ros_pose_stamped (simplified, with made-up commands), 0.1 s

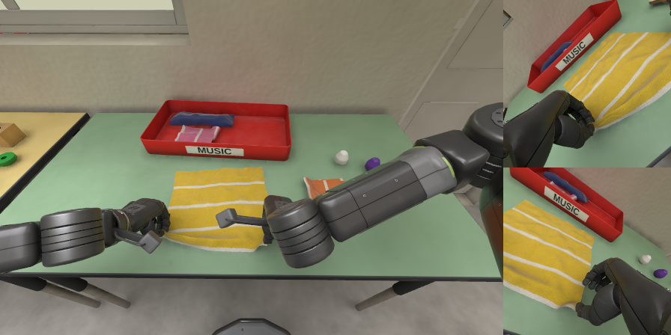R 361 -36 61, -4 12 -99, 99 -10 -5, 33, tips 15 23 124, 21 70 125, 4 71 125, -12 72 122, -28 74 109. L 369 226 34, 0 0 -100, -98 18 0, 0, tips 16 -43 122, 22 -56 125, 4 -54 124, -12 -52 122, -27 -53 109. Base. Head 0 40. Camera 139 1 516, 68 0 -73, 0 -100 0
right_pose: {position: {x: 0.3611, y: -0.0358, z: 0.0606}, orientation: {x: -0.740, y: -0.670, z: -0.026, w: 0.055}}
right_gripper: {position: 0.0331}
right_thumb: {thumb_x: 0.0149, thumb_y: 0.0226, thumb_z: 0.1241}
right_index: {index_x: 0.0207, index_y: 0.0704, index_z: 0.1254}
right_middle: {middle_x: 0.0037, middle_y: 0.0710, middle_z: 0.1254}
right_ring: {ring_x: -0.0123, ring_y: 0.0716, ring_z: 0.1216}
right_little: {little_x: -0.0280, little_y: 0.0735, little_z: 0.1089}
left_pose: {position: {x: 0.3692, y: 0.2263, z: 0.0339}, orientation: {x: 0.641, y: -0.768, z: -0.001, w: 0.002}}
left_gripper: {position: 0.0000}
left_thumb: {thumb_x: 0.0161, thumb_y: -0.0432, thumb_z: 0.1221}
left_index: {index_x: 0.0215, index_y: -0.0564, index_z: 0.1252}
left_middle: {middle_x: 0.0041, middle_y: -0.0542, middle_z: 0.1239}
left_ring: {ring_x: -0.0122, ring_y: -0.0519, ring_z: 0.1216}
left_little: {little_x: -0.0273, little_y: -0.0533, little_z: 0.1094}
base: {forward: 0.0000, left: 0.0000, turn_left: 0.000}
head: {pan: 0.001, tilt: 0.698}

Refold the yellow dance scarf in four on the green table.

right_pose: {position: {x: 0.3609, y: -0.0292, z: 0.0444}, orientation: {x: -0.718, y: -0.696, z: -0.013, w: 0.009}}
right_gripper: {position: 0.0323}
right_thumb: {thumb_x: 0.0149, thumb_y: 0.0236, thumb_z: 0.1241}
right_index: {index_x: 0.0206, index_y: 0.0704, index_z: 0.1254}
right_middle: {middle_x: 0.0038, middle_y: 0.0710, middle_z: 0.1253}
right_ring: {ring_x: -0.0123, ring_y: 0.0706, ring_z: 0.1216}
right_little: {little_x: -0.0270, little_y: 0.0725, little_z: 0.1089}
left_pose: {position: {x: 0.3692, y: 0.2262, z: 0.0339}, orientation: {x: 0.641, y: -0.768, z: -0.001, w: 0.002}}
left_thumb: {thumb_x: 0.0169, thumb_y: -0.0507, thumb_z: 0.1192}
left_index: {index_x: 0.0209, index_y: -0.0497, index_z: 0.1229}
left_middle: {middle_x: 0.0042, middle_y: -0.0537, middle_z: 0.1233}
left_little: {little_x: -0.0273, little_y: -0.0537, little_z: 0.1094}
base: {forward: -0.0002, left: 0.0000, turn_left: 0.000}
